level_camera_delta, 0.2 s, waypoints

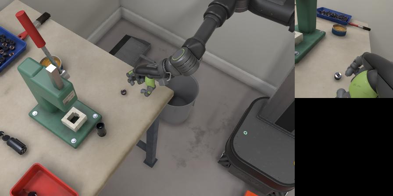R -23 910 548, -30 89 -34, -74 1 68, 19, tips 18 26 98, 20 74 98, 6 50 71, -12 46 64, -26 44 58. Camera 965, 1 87 49, 100 -1 0

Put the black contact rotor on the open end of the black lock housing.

R493502500500501500501t500500500i500500500m500500499r500501500l500500500
